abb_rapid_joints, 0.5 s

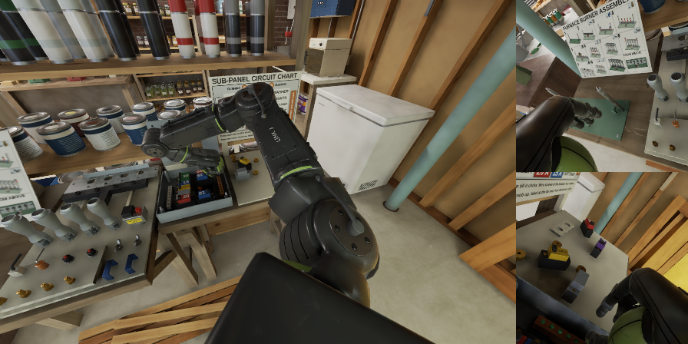R joints 112 46 -128 87 90 -115 165, 435 -428 943, -7 -20 -98, -65 -73 20, 9, tips 16 30 125, 15 64 125, 7 43 71, -10 39 62, -21 40 57. L joints 102 30 -68 84 67 -96 49, 574 138 1146, 0 0 -100, -100 0 0, 96, tips 15 12 123, 21 -106 124, 4 -106 125, -13 -107 122, -28 -104 102. Torso joints 377. Base. Head -61 40. Camera 65 -75 1355, 37 -67 -64, -88 -48 0
T_ROB_R: MoveAbsJ [111.7,45.8,-127.9,86.8,90.2,-115.4,164.8], vmax, fine, tool0;
T_ROB_R: g_MoveTo 9.0;
T_ROB_R: Set_thumb [15.6,29.6,124.5];
T_ROB_R: Set_index [15.3,63.9,125.3];
T_ROB_R: Set_middle [6.5,43.3,71.1];
T_ROB_R: Set_ring [-9.6,39.5,62.2];
T_ROB_R: Set_little [-21.4,39.7,57.4];
T_ROB_L: MoveAbsJ [101.6,29.9,-67.6,84.4,67.2,-96.2,49.0], vmax, fine, tool0;
T_ROB_L: g_MoveTo 96.0;
T_ROB_L: Set_thumb [15.0,12.0,123.1];
T_ROB_L: Set_index [21.1,-105.6,124.2];
T_ROB_L: Set_middle [4.0,-106.2,125.3];
T_ROB_L: Set_ring [-12.6,-106.9,121.5];
T_ROB_L: Set_little [-28.2,-104.4,102.2];
Set_torso [376.8];
Set_base [0.0,0.0,0.0];
Set_head [-61.1,39.9];

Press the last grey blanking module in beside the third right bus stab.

T_ROB_R: MoveAbsJ [111.7,45.9,-127.9,86.9,90.2,-115.5,164.9], vmax, fine, tool0;
T_ROB_R: g_MoveTo 41.7;
T_ROB_R: Set_thumb [14.8,5.8,126.0];
T_ROB_R: Set_index [17.9,88.2,127.1];
T_ROB_R: Set_middle [4.9,59.3,106.5];
T_ROB_R: Set_ring [-9.5,40.4,65.5];
T_ROB_R: Set_little [-21.4,39.7,59.4];
T_ROB_L: MoveAbsJ [101.6,30.0,-67.6,84.5,67.2,-96.3,49.0], vmax, fine, tool0;
Set_base [0.1,-0.1,0.0];
